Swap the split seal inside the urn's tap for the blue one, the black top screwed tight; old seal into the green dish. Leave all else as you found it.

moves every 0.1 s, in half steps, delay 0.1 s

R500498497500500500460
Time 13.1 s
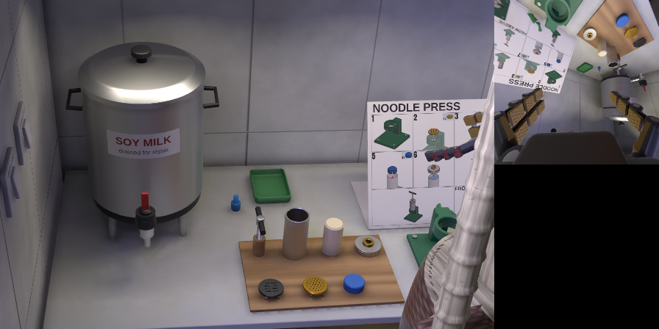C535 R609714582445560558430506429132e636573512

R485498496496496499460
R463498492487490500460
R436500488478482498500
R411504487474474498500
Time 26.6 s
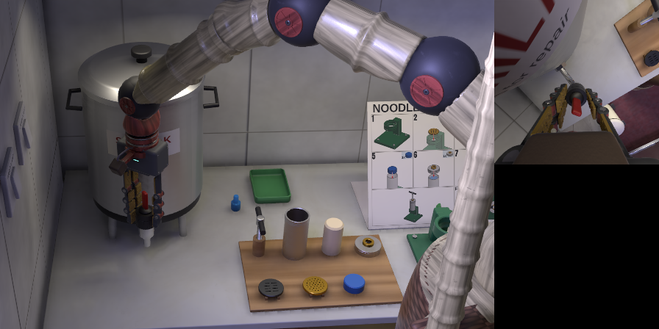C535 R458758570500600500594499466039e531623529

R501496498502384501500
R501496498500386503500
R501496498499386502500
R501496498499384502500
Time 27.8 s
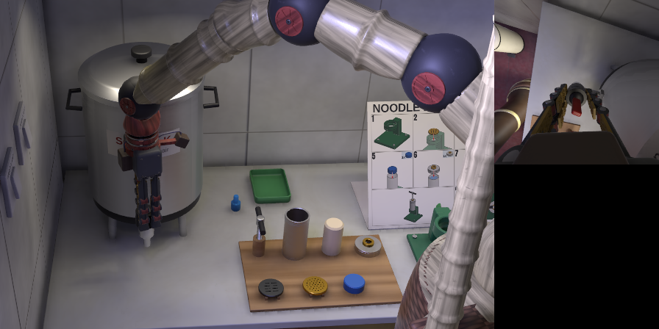C535 R458758570500600501455499590039e531622528

hold
R504488498498500499514
R504488498498500499511
hold
hold
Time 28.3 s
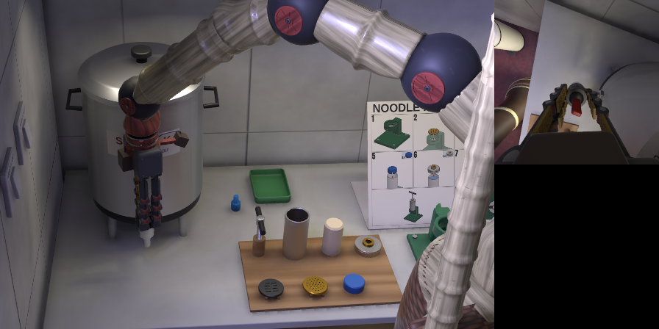C535 R458758570500600501454499589041e531622528

hold
hold
R500502500500504500500
R501498498500540500500
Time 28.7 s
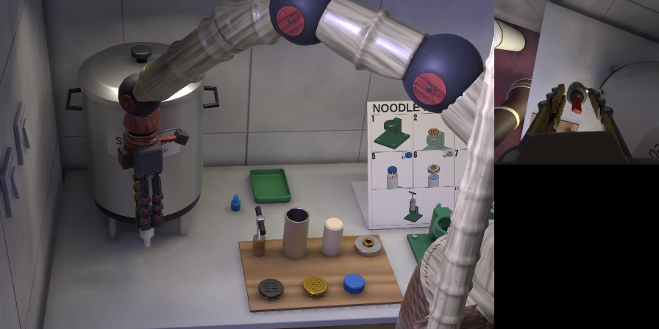C535 R458757570500600500455500589050e531622529

R504496498500584500500
R505496496500608500500
R504498498500614500500
R504498498500616500500
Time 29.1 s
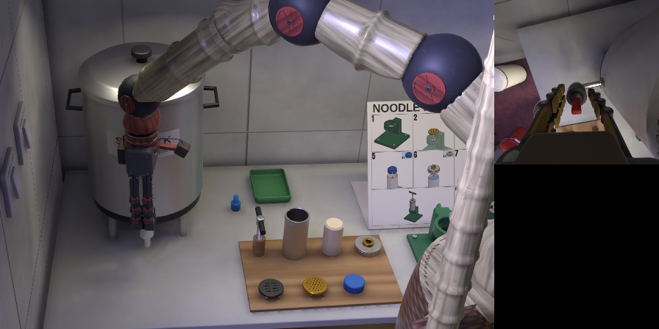C535 R458757570500600500515500599050e531622529

R503498500500616500500
R503496500500616500500
R503496500500614500500
R504496498500614500500
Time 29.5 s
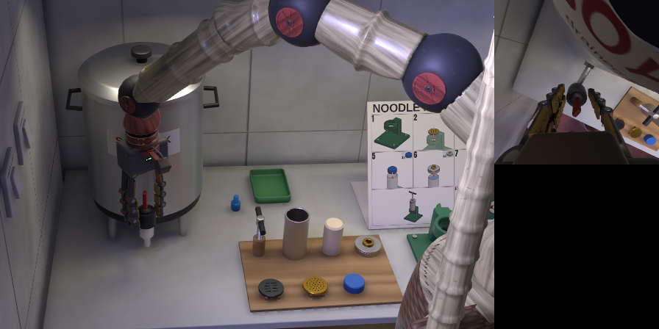C535 R458758570500600500585500553050e531623529

R504496498500616500500
R501496498500616500500
R501496498500614500500
R504498498501614498500
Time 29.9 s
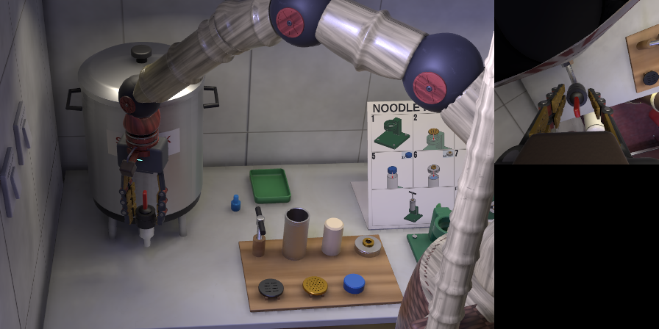C535 R458758570500600500596500471050e531623529

R504496498501616498500
R504496498500616500500
R504496498502616501500
R504498498500614500500
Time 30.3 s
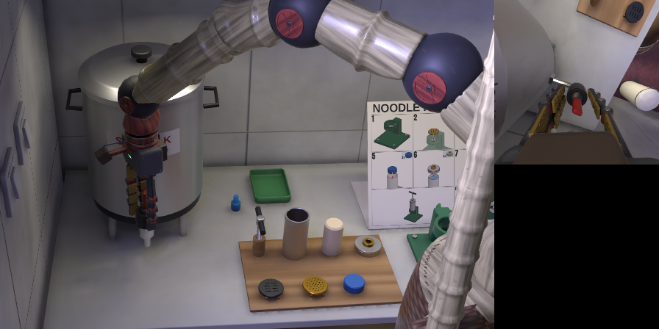C535 R458758570500600500541500409050e531623529

R502498497500612500500
R503498500500576500500
R504496498500532500500
R504496498
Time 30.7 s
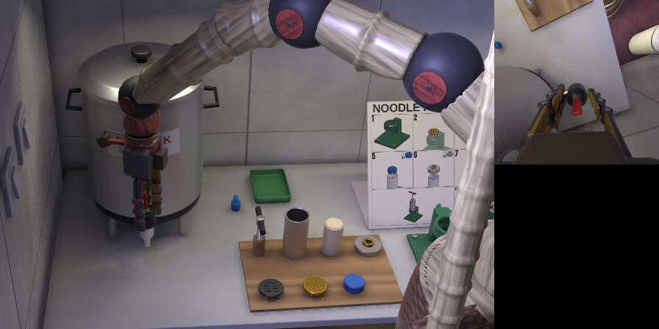C535 R458758570500600500476500403050e531624529

Re486504505
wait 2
R503496500502500501460
R503496500502500501460
R502494497500500500460
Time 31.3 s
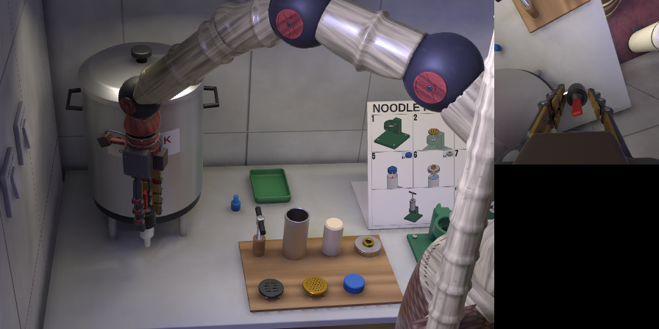C535 R458758570500600500475500403050e531624529

hold
hold
R503498500500500500460
R504498498500500500490
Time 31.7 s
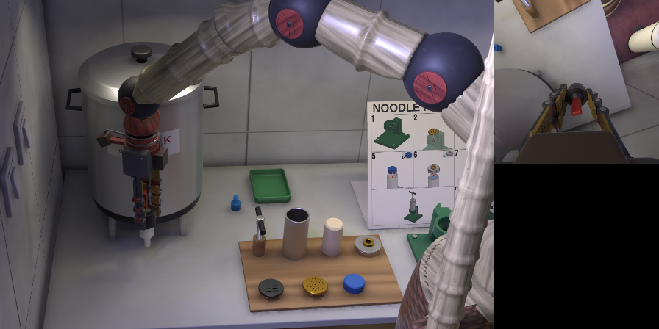C535 R458758570500600500475500403040e531623529

R504498498500500500490
R504498498500500500490
hold
R504498498500496500500
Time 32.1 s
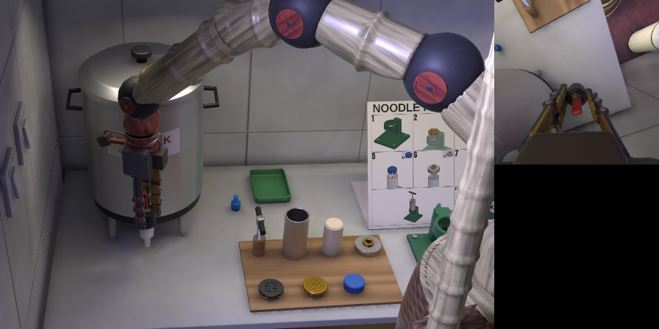C535 R458758570500600500475500403039e531624529

R504496498500460500500
R504496498500416500500
R503496500500392500500
R503496500499386502500
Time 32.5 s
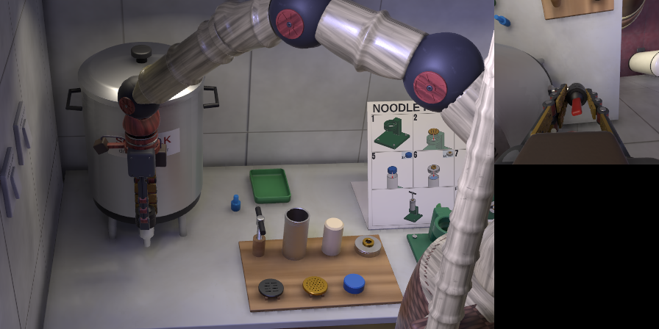C535 R458758570500600500516500401039e531624529

R503496500499384502500
R503496500500384500500
R503496500499384502500
R503498500499384502500
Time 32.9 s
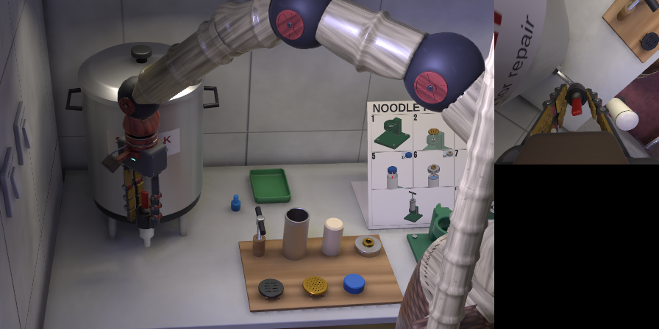C535 R458758570500600500585500447039e531624528

R503498500500386500500
R503498500500386500500
R503498500499384502500
R503498500499384502500
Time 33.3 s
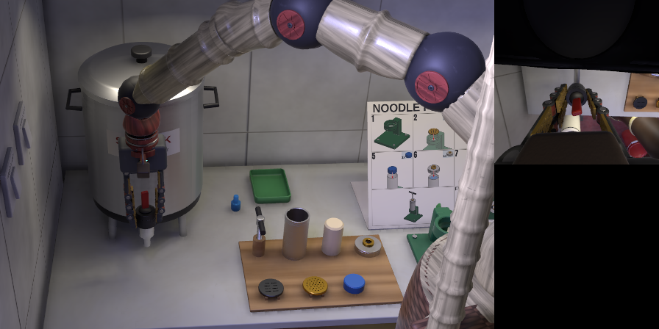C535 R458758570500600500596500529039e531624528

R503498500499384502500
R503498500499384502500
R503498500499384502500
R501498498499384502500
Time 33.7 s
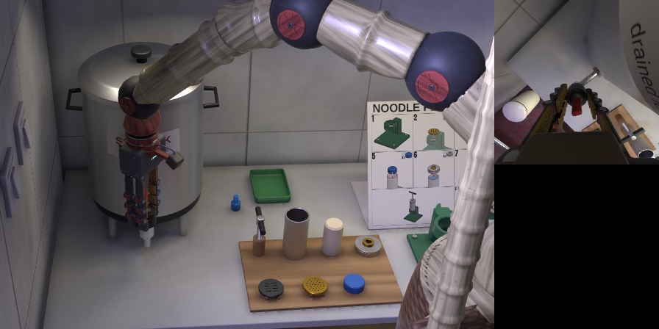C535 R458758570500600501540499592039e531624528

R501494498499386502500
R501490498499388502500
R501490498500422500500
R501490498500468500500
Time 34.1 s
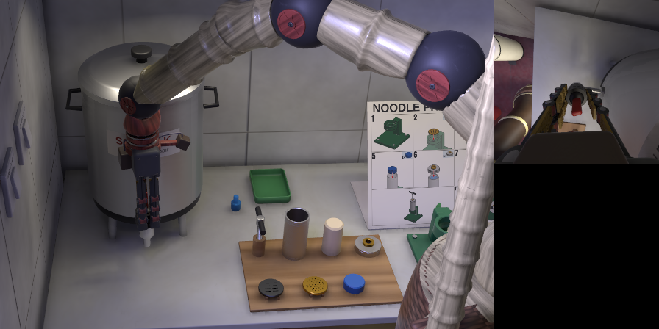C535 R458758570500600501461499592039e532623528

hold
hold
R501490498500500500514
R501490498500500500511
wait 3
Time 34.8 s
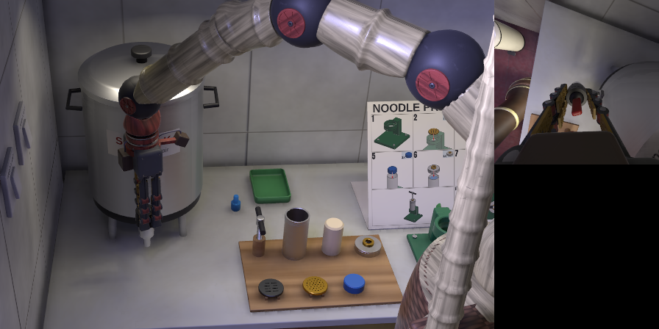C535 R458758570500600501455499589039e532623528

hold
R506500499498500499500
hold
R506498499500518500500
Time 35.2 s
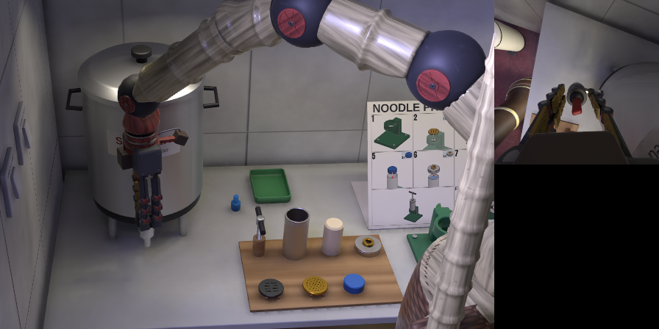C535 R458757570500600501455500589051e532623528

R505496496500562500500
R504496498500600500500
R501496498500614500500
R504498498500614500500
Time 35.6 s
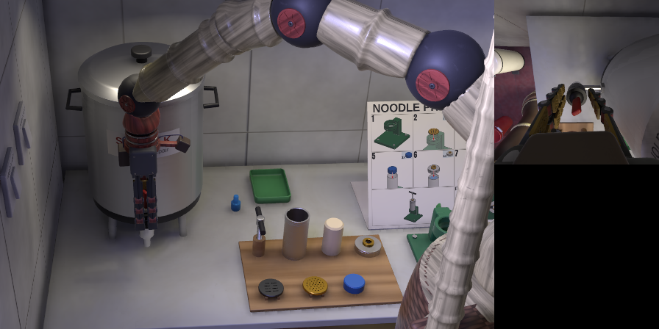C535 R458757570500600500494500600051e532623528

R504498498500614500500
R504496498500616500500
R503496500500616500500
R503496500500616500500
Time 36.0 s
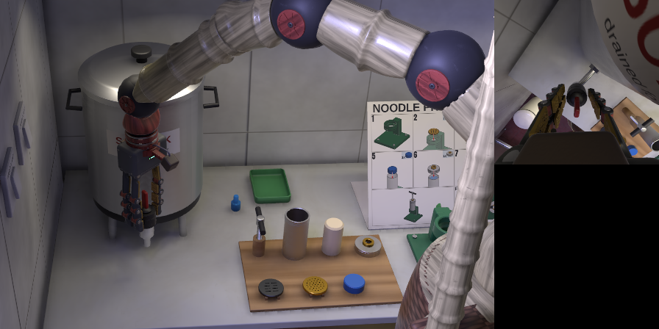C535 R458757570500600500571500570051e532624528

R504496498500616500500
R504496498500614500500
R504496498500614500500
R504498498500616500500
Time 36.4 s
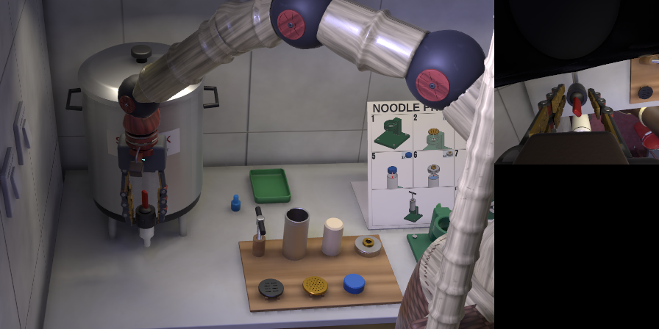C535 R458757570500600500600500492051e532624528

R501496498500616500500
R501496498500614500500
R504496498500614500500
R504498498501616498500
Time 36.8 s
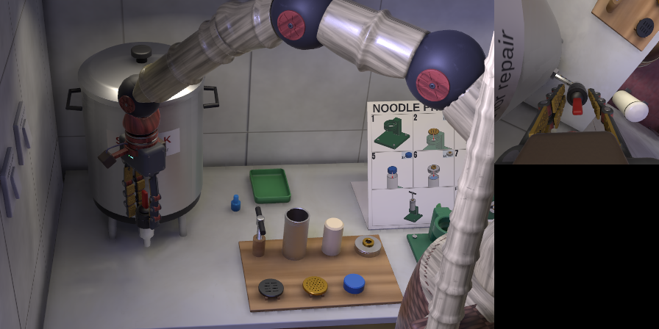C535 R458758570500600500559500419051e532624528

R504496498501616498500
R504498498502596501500
R503496500502552501500
R504496498500516500500
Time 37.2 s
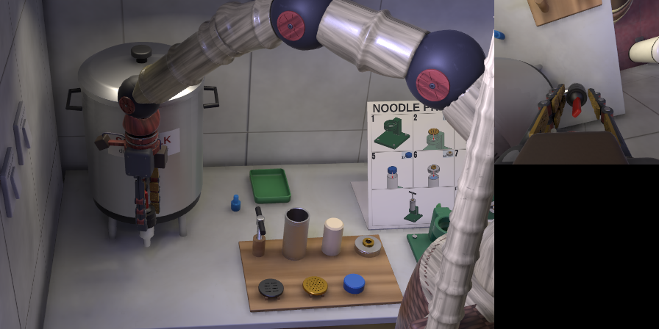C535 R458758570500600500483500402050e532624528

hold
hold
R501496498500500500460
R501496498500500500460
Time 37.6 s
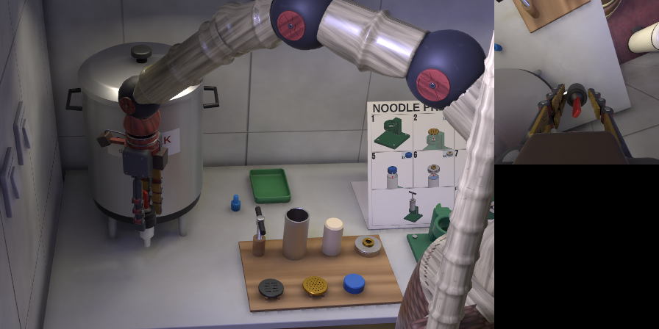C535 R458758570500600500476500403051e532624528

R503494500500500500460
hold
R504494498502500501460
R504496498502500501490
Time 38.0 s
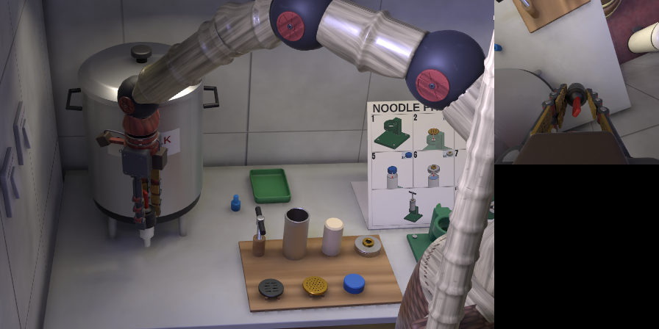C535 R458758570500600500475500403040e532624528

R503496500500500500490
R503496500500500500490
R503496500500482500500
R503496500500438500500
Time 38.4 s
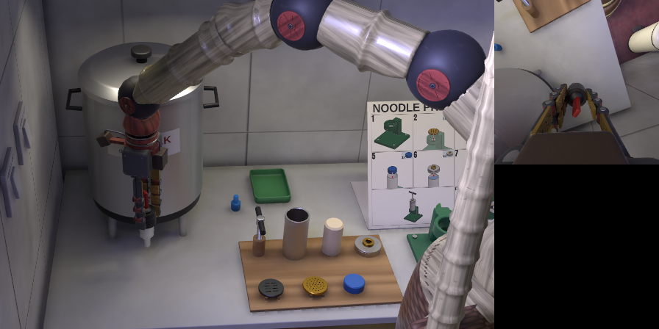C535 R458758570500600500477500403040e532624528

R503496500500402500500
R503496500499386502500
R503496500499384502500
R503496500500384500500
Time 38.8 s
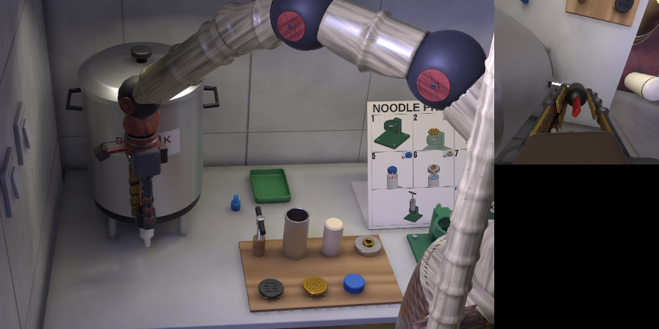C535 R458758570500600500546500411039e532624528

R503496500500384500500
R503496500499384502500
R502496501500384500500
R502496501500384500500
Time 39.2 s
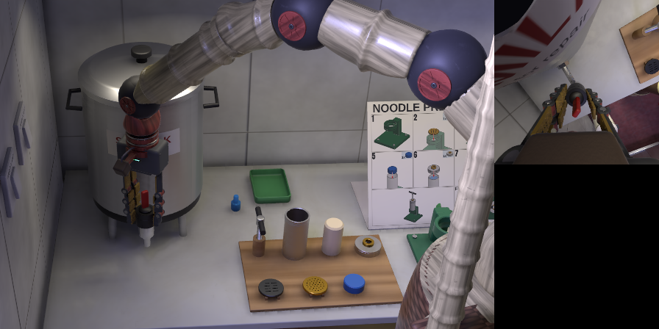C535 R458758570500600500597500476039e532624528

R502496501500384500500
R502496501500384500500
R500496500500384500500
R500496500499384502500
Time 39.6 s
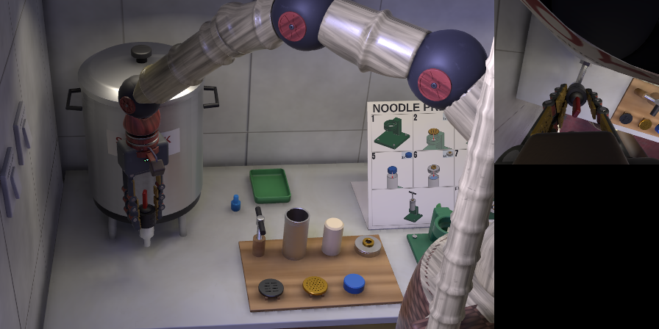C535 R458758570500600500581500558039e532624528

R500496500500384503500
R501496498500384503500
R501494498500384503500
R501490498499384502500
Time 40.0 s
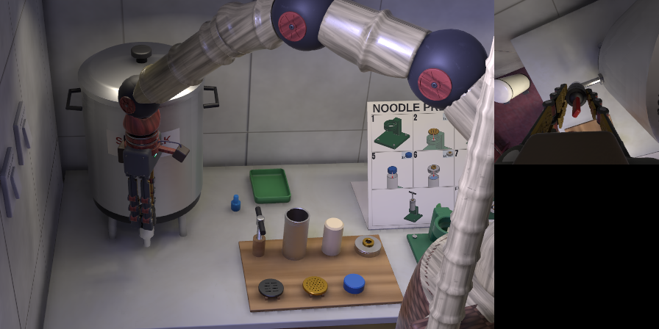C535 R458758570500600500509500600039e532624528

R501488498499402502500
R501488498499446502500
hold
hold
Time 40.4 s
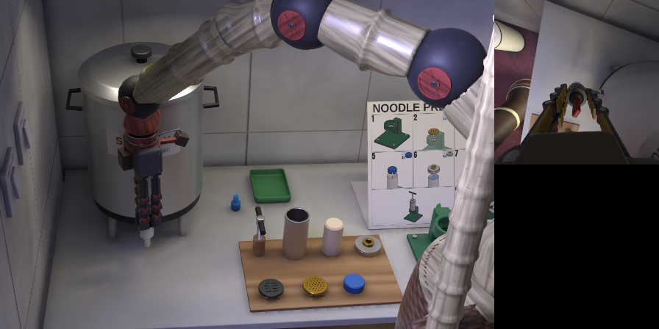C535 R458758570500600501455500589039e532624528

R501488498499500502514
R501488498499500502511
hold
hold
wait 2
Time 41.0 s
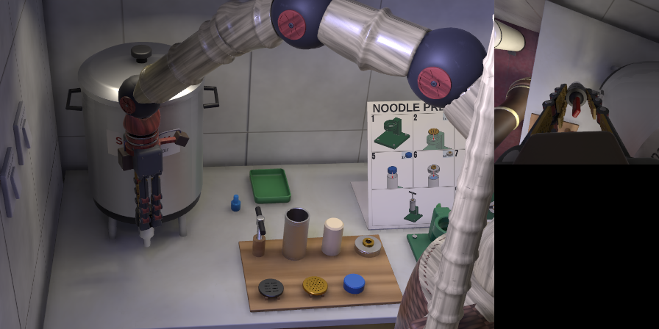C535 R458757570500600500455500589041e532623528

hold
Re484514508
R503498500500504500500
R504498498500538500500
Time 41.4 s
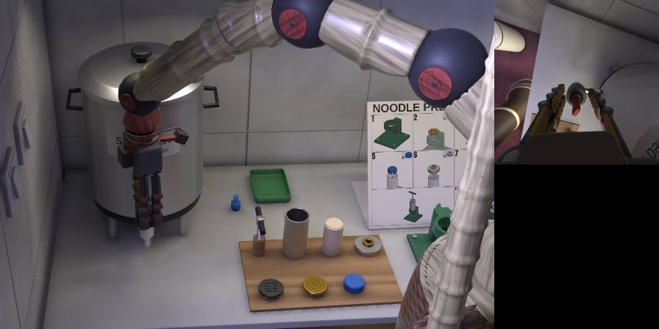C535 R458756570500600500455500589051e532623528

R505498496500584500500
R504496498500610500500
R504496498500614500500
R503496500500614500500
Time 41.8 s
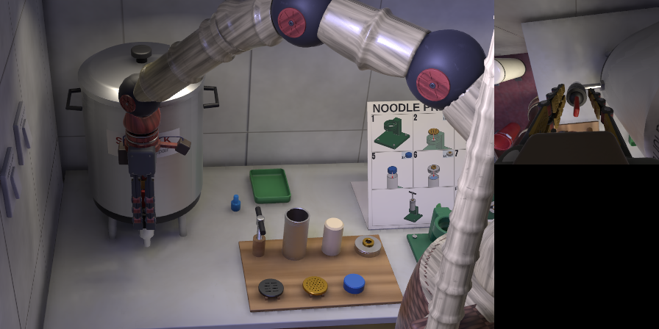C535 R458757570500600500505500600051e532623528

R504498498500616500500
R504496498500616500500
R502496497500616500500
R501496498500616500500
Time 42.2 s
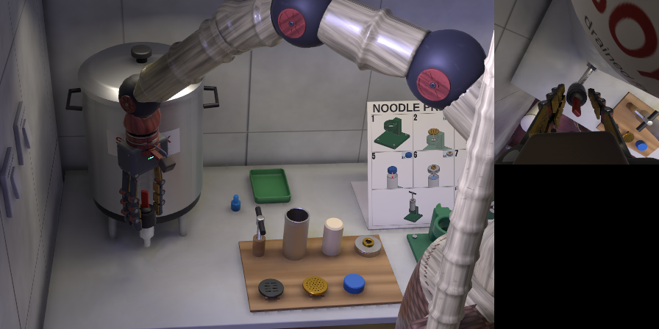C535 R458757570500600500578500562051e532623528

R504498498500614500500
R504498498500614500500
R504496498500616500500
R504496498500616500500
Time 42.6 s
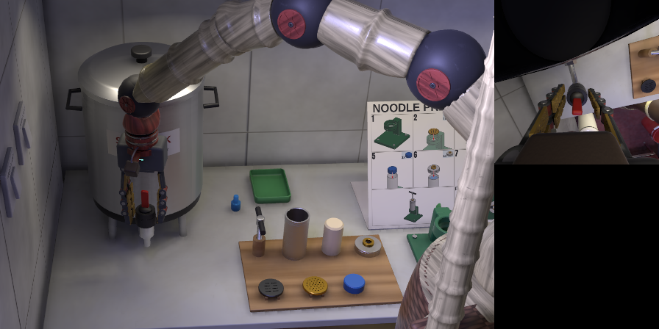C535 R458757570500600501598500481051e532623528

R504496498500614500500
R503496500500614500500
R503498500500616500500
R501498498500616500500
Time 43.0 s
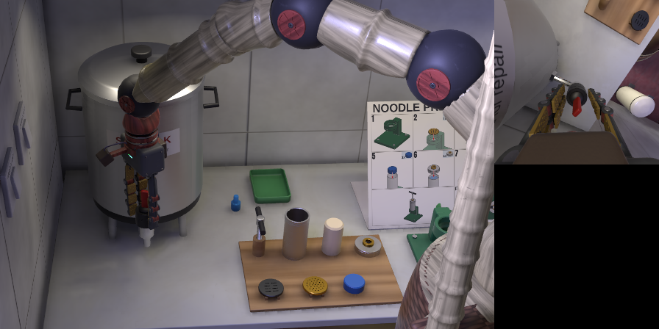C535 R458757570501600500550500414051e532624528

R502496497502612501500
R504496498502576501500
R504496498500532500500
R504496498500506500500
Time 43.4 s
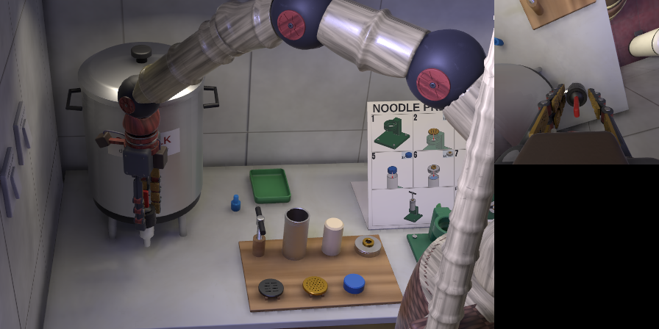C535 R458757570500600500478500402051e532624528

hold
R503496500500498500460
R503496500500500500460
R503496500500500500460
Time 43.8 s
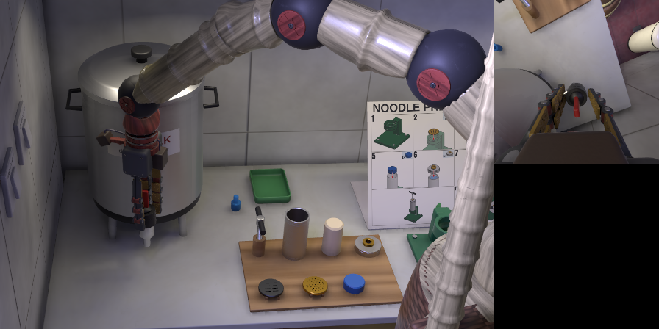C535 R458758570500600500475500403051e532624528

hold
hold
R502494497500500503460
R503494500502500501460
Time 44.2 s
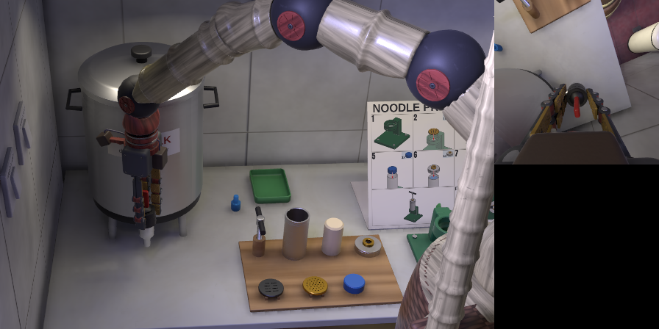C535 R458758570501600500475500403041e532624528

R503494500500500500500
hold
hold
R503494500500496500500
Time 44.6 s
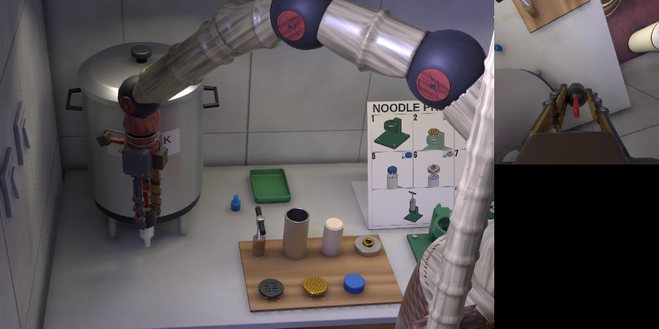C535 R458758570500600500475500403039e532624528

R503494500500462500500
R503494500500416500500
R503494500500390500500
R503494500499384502500
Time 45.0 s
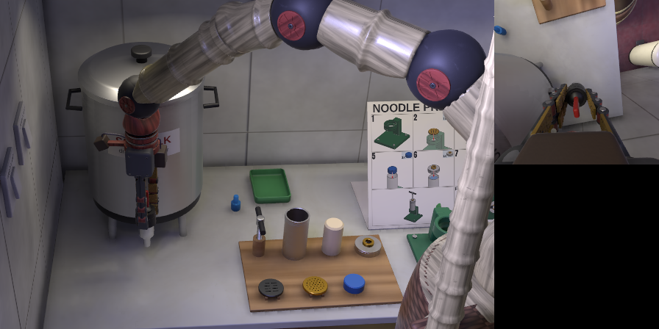C535 R458758570500600500505500400039e532624528

R503494500499384502500
R503494500499384502500
R502494501500384500500
R502494501500384500500
